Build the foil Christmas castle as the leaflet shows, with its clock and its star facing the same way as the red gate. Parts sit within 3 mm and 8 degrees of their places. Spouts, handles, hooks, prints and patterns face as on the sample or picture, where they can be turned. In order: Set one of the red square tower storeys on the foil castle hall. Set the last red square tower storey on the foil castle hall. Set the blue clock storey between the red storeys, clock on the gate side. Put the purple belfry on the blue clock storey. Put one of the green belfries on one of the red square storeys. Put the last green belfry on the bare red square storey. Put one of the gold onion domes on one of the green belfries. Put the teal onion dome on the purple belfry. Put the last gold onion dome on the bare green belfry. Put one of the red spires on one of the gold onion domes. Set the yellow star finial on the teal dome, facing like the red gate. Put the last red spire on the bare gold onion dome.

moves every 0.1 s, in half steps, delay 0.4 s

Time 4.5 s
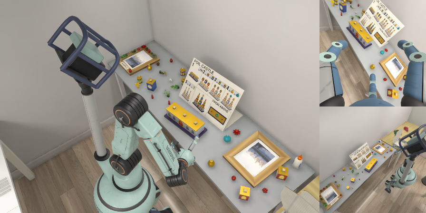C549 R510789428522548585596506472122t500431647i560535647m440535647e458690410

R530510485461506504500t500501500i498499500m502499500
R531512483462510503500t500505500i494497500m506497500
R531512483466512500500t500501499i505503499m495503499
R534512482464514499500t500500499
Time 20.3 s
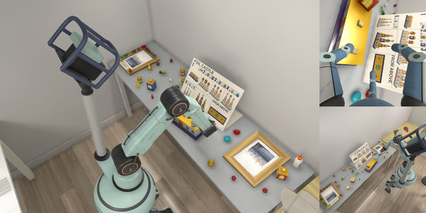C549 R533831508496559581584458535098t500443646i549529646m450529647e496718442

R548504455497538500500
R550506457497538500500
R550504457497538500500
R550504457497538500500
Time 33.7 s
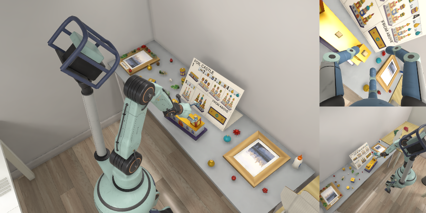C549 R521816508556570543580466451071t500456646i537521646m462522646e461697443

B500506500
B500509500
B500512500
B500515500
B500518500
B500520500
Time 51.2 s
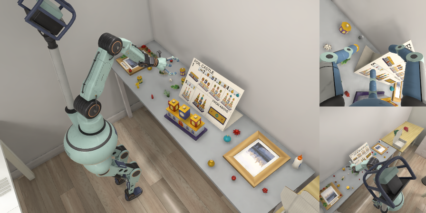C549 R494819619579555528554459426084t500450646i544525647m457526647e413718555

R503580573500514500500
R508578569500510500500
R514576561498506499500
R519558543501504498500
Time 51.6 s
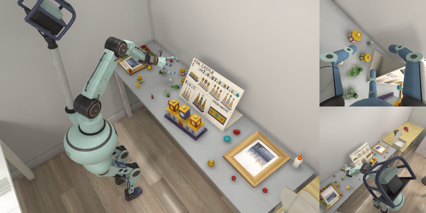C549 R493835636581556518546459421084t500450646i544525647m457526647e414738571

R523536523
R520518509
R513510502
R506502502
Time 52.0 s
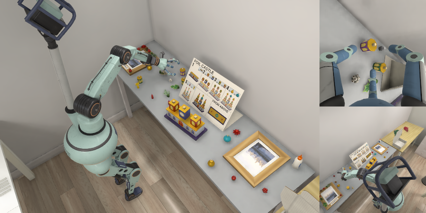C549 R495851649582556512541458419084t500450646i544525647m457526647e415760581

hold
hold
R501500498
Rt500506500i495497500m505497500
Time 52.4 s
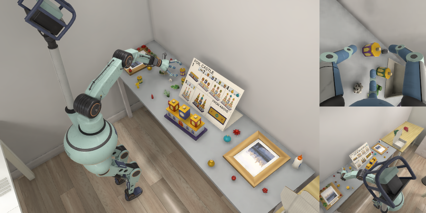C549 R498854650582556513541459419084t500450646i544525647m457526647e416765581

R506504499t500502500i498499500m502498500
R512510501t500508500i490495499m510494499
R522518500t500505500i496498500m504497500
R532526500t500505500i496498500m504498500
R538526502i498499500m502499500
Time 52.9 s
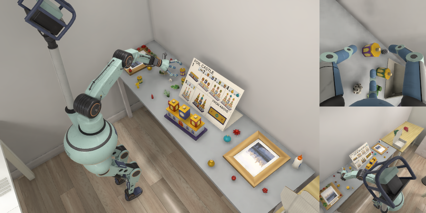C549 R498854650582556513541459419079t500453646i542524647m459524647e416765581

R537526503t500508499i488493498m511493498
R527518504t500502500i498499500m502499500
R515510503t500507499i493496499m507496499
R509504501t500498501i504502501m496502501
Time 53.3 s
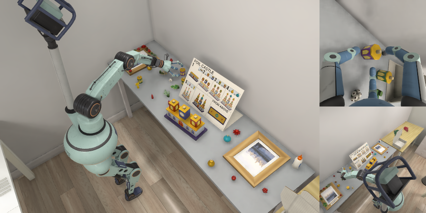C549 R504858650582556513541459419067t500459646i536521646m464521646e419773581

hold
hold
hold
Rt500506500i496498500m504498500
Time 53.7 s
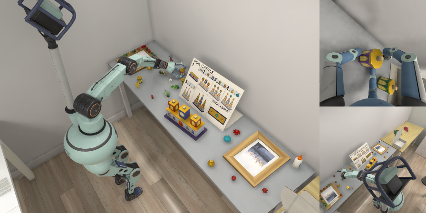C549 R509862651582556513541459419053t500465646i530517646m471517646e420779580

hold
Rt500506500i496498500m504498500
Rt500506500i496498500m504498500
Rt500506500i496498500m504498500
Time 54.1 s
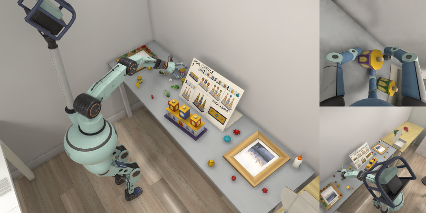C549 R509862651582556513541459419059t500463647i533519647m467519646e420779580

Rt500501499i496498500m499500500
Rt500499499i496497500m499500500
Rt500505499i497498499m504497499
Rt500513496i489493495m514491495
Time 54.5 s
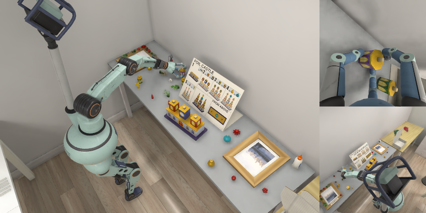C549 R509862651582556513541459419048t500470647i527516647m471517647e420779580

Rt500519494i481489491m521487491
Rt500519493i479488490m523486490
hold
Rm522485490
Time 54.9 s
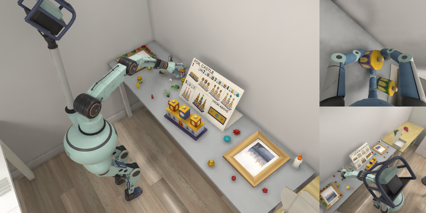C549 R509862651582556513541459419045t500471647i525515646m472517647e420779580

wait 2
R500496500
R500490500
R500478500
R500466500
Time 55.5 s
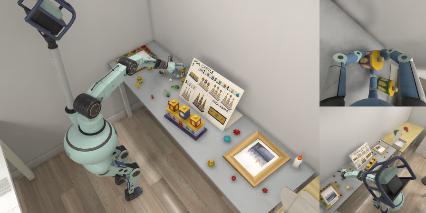C549 R509862651582556513541459419042t500473646i524514646m473518646e420779580

R497446493
R493428483
R480430459500502500500
R470438435500506500500t500518493i480490491m521484490
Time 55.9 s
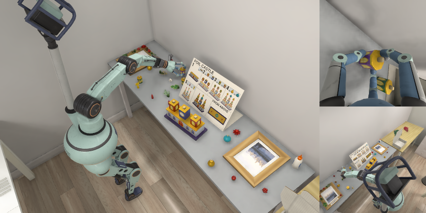C549 R509857651582556513541459419042t500473646i524514646m473518646e420775580

R465452417498506499500
R462462408498508499500
R463468403498508499500
R466472401500508500500
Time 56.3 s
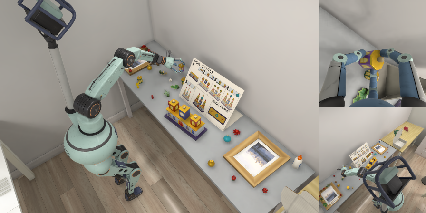C549 R505843643582555512540459418042t500473646i524514646m473518646e419754576

R472472397500508500500
R477470396498508499500
R483470395498508499500
R489472397498510499500
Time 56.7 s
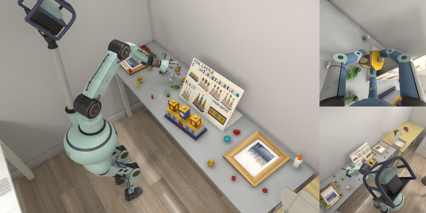C549 R497835622584554509536459416042t500473646i523514646m472517646e417735568

R494472396498510499500
R497472396498508499500
R501470393498508499500
R504470396498508499500
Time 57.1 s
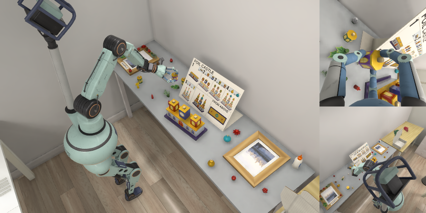C549 R493828599584553504531458415042t500473646i523514646m472517646e415721557

R510470398500506500500
R514470395500506500500
R519472399
R524470399498502499500
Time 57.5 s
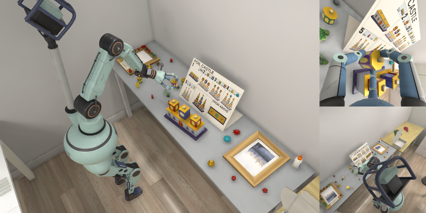C549 R494822576585553500526458413042t500473646i523514646m472517646e414712546

R530472401
R534474402
R533484406
R533492414
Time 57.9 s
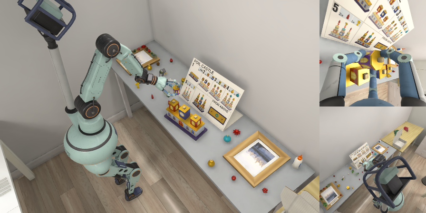C549 R498815554585552498524458413042t500473646i523514646m472517646e413704533

R525506439
R513518468
R504520488
R501514498t500518492i482490492
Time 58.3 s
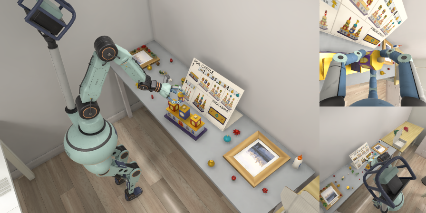C549 R506811534585552498524457413042t500473646i523514646m472517646e414701522

R500506500
hold
hold
hold
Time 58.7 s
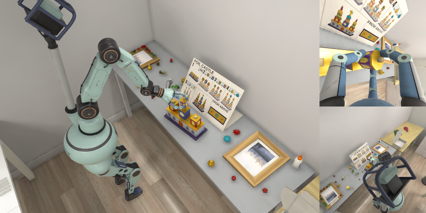C549 R507815529585552498524457413042t500473646i523514646m472517646e418703521

R501512496
R504522491499500502500
R505518493
R502508497
R498506499
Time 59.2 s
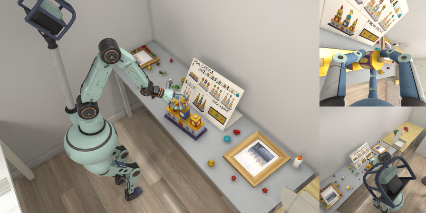C549 R507815529585552498524457413042t500473646i523514646m473517646e419704521

R500508500
R500512500
R498516499i480488491m520483490
hold
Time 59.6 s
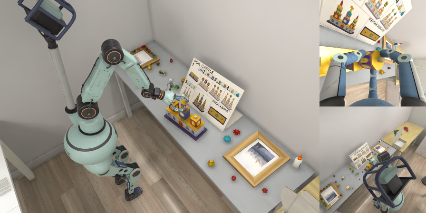C549 R508818528585552498524457413042t500473646i524515646m473518646e421706522

R500514497
Rt500516494i480486489m521484490
hold
R500512497
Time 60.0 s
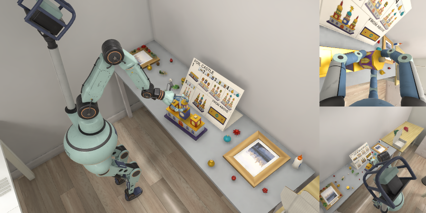C549 R508818528586552498523457413042t500475645i525516646m474519646e422706522

R500500500499500502500
R500490500500498500500
R501486498498492499500i479489491m519483491
R500484497498484499500
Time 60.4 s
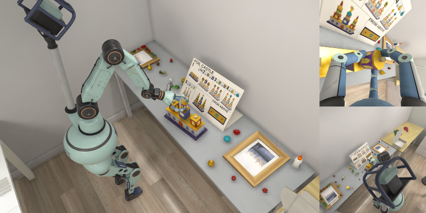C549 R508819528586552498524457413042t500475645i526515646m475521646e422706522

R500490497500476497500
R498496496500468497500
R498502496498464499500
R498500496500464497500
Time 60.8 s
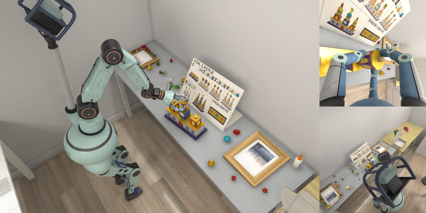C549 R508816528586551501527457414042t500474646i524514646m474519646e420704520

R500500497501466498500i481490491m521485490
R500500497500464500500
R501502496498464499500
R499502494500466497500
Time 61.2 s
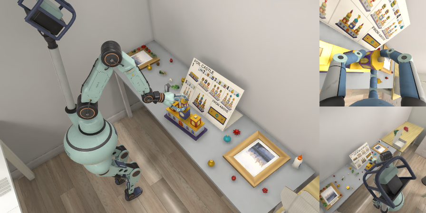C549 R508816528584550521546455423042t500474646i524514646m473519646e422704514

R500500497500466497500
R500500497500466497500
R500500497500476500500
R500502497500486500500
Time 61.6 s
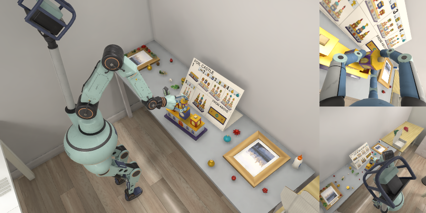C549 R507816528576549542564454438042t500474646i524514646m473519646e425706507

Rt500518492i482490492
R500500500
hold
hold
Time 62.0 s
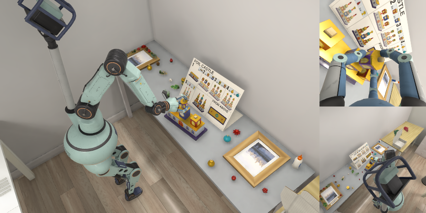C549 R507816528567549557575454452042t500474646i524514646m473519646e428708502

R502504501503498507500
R502508501504498512500
R502512501503498509500
R499512502
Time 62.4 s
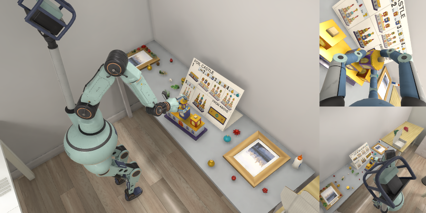C549 R507816528566548558575453453042t500474646i524514646m473519646e428708502

R500512500
R500512500
R500512500
R500512500
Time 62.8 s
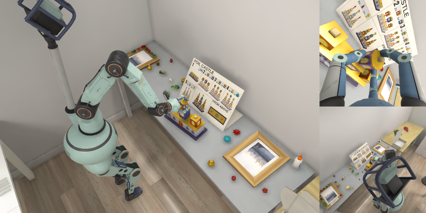C549 R507818528562551560579459454042t500474646i524514646m473519646e429709502

hold
Ri481490492m520483491
hold
hold
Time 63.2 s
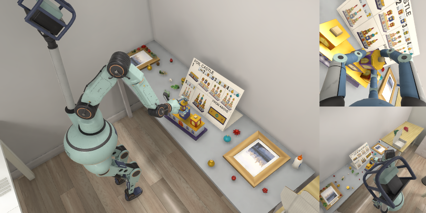C549 R507820528562551560579459454042t500474646i525515646m474519646e431711501

R500510500
R500516500
R502514501
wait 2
R502504501t500509497i489495497m510491497
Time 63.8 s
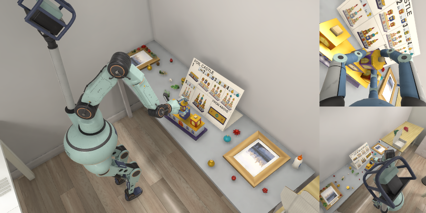C549 R507821528562551560579459454042t500474646i525515646m474519646e432711501

R502500501500500500500t500499500i499500500m500499500
R502500501t500498500i502501500m498501500
R500500500t500496500i504502500m497502500
R498496499t500488500i509505500m491504500
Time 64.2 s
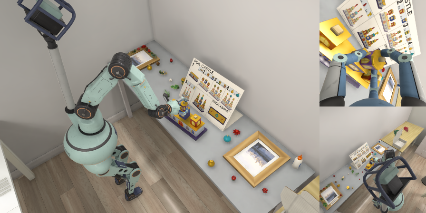C549 R507821528562550560578459453042t500474645i525515646m474520646e432711501

R495490497t500479501i516509500m483506500
R487476491500502497500t500484501i512506500m488503500
R478462487498506496500t500492500m495500500
R458458490497512498500
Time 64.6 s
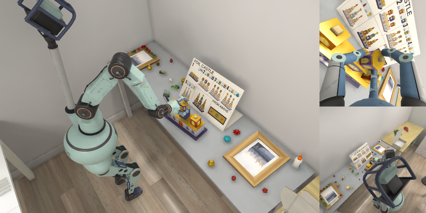C549 R507821528562550560578459453053t500468646i529518647m470522647e432711501

R440466499497516500500
R437486520496518502500
R441504542493516503500m500499500
R453514572492514501500
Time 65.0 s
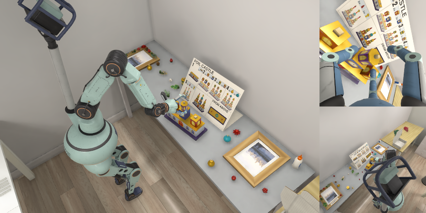C549 R501814526566550556575457450079t500453646i541524647m459525647e424705502

R467518594490510500500
R477520603489508502500
R485520606489506502500
R491518608491508503500
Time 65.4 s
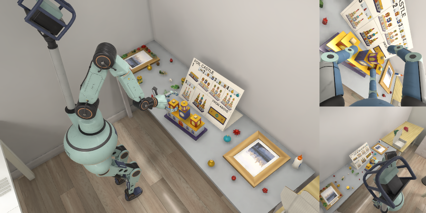C549 R489813534572553545569455443079t500452646i541524647m459524647e414699510

R495518606492510504500
R496522607495512507500
R500526605499514509500
R505530606500518510500
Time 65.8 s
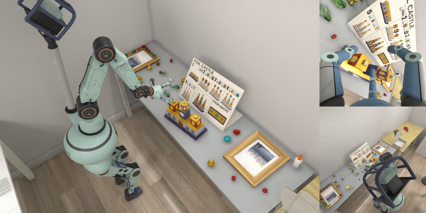C549 R485818557574557536566451443079t500452646i541524647m458524647e412700523

R509536603504520512500
R514544600506516512500
R520548594506510509500
R527554584504504505500
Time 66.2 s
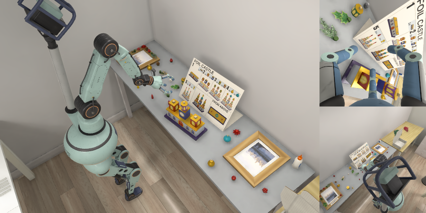C549 R485823580574562527562453437079t500452646i541524647m458524647e412706538

R533562579504500501500
R539566573505498496500
R542566569505496496500
R541558553505498496500
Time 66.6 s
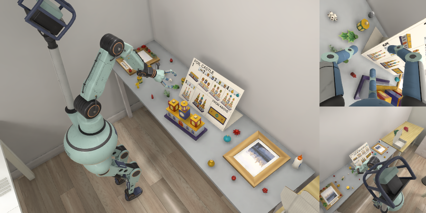C549 R489834601571567522560460431079t500452646i541524647m458524647e417718552

R540548537505500496500
R530532521
R520516506502500497500
R509504501
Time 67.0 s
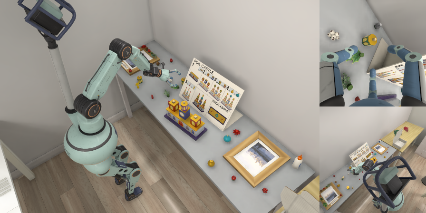C549 R497848616572565525560461430079t500452646i541524647m458524647e423735562

hold
hold
R501500498
hold
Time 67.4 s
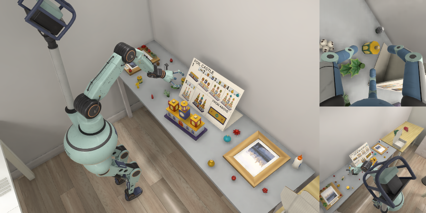C549 R501853619573563526559461429079t500452646i541524647m458524647e426741565

hold
R505504503t500511500i490495500m510494500
R510508507500498500500t500504500i494497499m506497499
R520516509500496500500t500503500i497498500m503498500
R530520513500494500500t500505500i496497500m504498500
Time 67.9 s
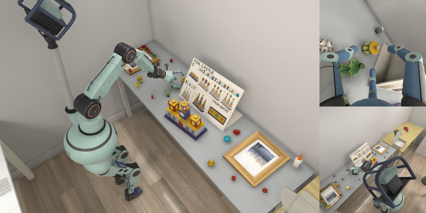C549 R502853619573563526559461429079t500452646i541524647m458524647e426741564

R533526516t500505500
R532526513500496500500t500505500m504498500
R523520509t500507499i491495498m509495498
R514512505t500501500i499500500m501499500
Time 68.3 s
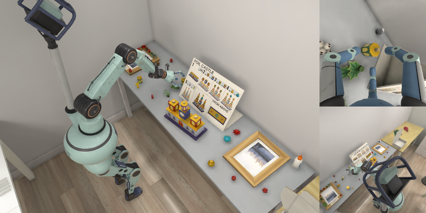C549 R505855621573563527560461430066t500458646i535520646m464521647e428746565

hold
R502502501
hold
hold
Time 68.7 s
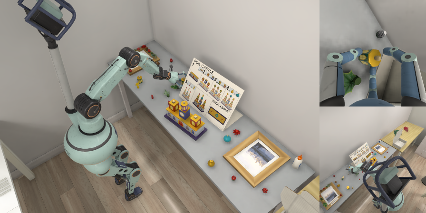C549 R511860623572563529562461432050t500466646i528516646m472517646e431752565

Rt500505500i496498500m504498500
hold
Rt500505500i496498500m504498500
Rt500505500i496498500m504498500
Rt500505500i496498500m504498500
